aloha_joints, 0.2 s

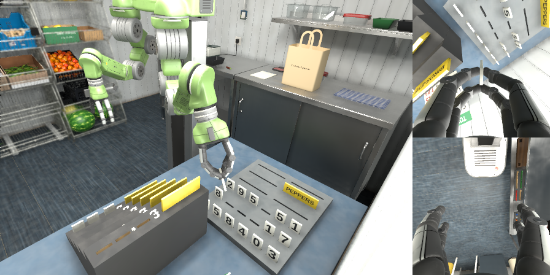R joints -33 -58 96 80 105 165 47, 314 -48 162, 0 0 -100, 0 100 0, 126, tips 18 -74 147, 18 74 147, -18 74 147, -18 -74 147. L joints 67 -11 85 56 41 -137 -55, 227 666 256, -3 40 -91, -82 51 26, 0, tips 18 8 146, 18 -8 146, -18 -5 145, -18 5 145. Torso joints 763. Base. Camera 594 1031 678, -55 -65 -52, -78 63 4
[1.171, -0.197, 1.484, 0.972, 0.708, -2.395, -0.961, 0.00, 0.018, 0.008, 0.146, 0.018, -0.008, 0.146, -0.018, -0.005, 0.145, -0.018, 0.005, 0.145, -0.568, -1.010, 1.681, 1.397, 1.827, 2.880, 0.824, 1.00, 0.018, -0.074, 0.147, 0.018, 0.074, 0.147, -0.018, 0.074, 0.147, -0.018, -0.074, 0.147, 0.763, 0.000, 0.000, 0.000]

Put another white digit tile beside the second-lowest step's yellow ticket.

[1.034, -0.203, 1.499, 1.029, 0.645, -2.408, -1.024, 0.00, 0.018, -0.010, 0.137, 0.018, 0.018, 0.132, -0.018, 0.018, 0.132, -0.018, -0.017, 0.132, -0.567, -1.009, 1.680, 1.397, 1.828, 2.880, 0.824, 1.00, 0.018, -0.074, 0.147, 0.018, 0.074, 0.147, -0.018, 0.074, 0.147, -0.018, -0.074, 0.147, 0.763, 0.000, 0.000, 0.000]
